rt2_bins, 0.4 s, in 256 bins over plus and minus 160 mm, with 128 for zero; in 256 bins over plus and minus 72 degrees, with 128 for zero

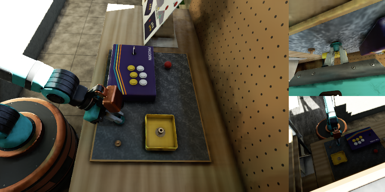R 587 -260 41, 65 -33 -68, 45 90 0, 17. Camera 539 -540 600, 25 50 -83, 93 -35 8

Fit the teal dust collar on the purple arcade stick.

0 128 128 154 128 128 128 235
